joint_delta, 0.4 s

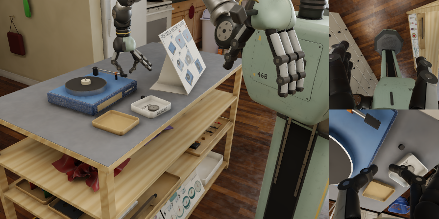R joints 16 130 -41 108 -61 31 -56, 277 -627 139, -4 2 -100, -87 49 5, 20, tips 0 -21 144, 23 102 130, 0 17 145, -23 99 132. L joints 160 24 -117 109 -77 61 -104, 395 115 379, 0 0 -100, 0 -100 0, 126, tips 0 76 145, 23 -74 147, 0 -74 147, -23 -74 147. Torso joints 693. Camera 860 457 573, -53 -72 -45, -82 58 3

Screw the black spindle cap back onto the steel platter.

R566509361619581400378507t500497501i500500499m500505502r500503497 L499498500498500499500500
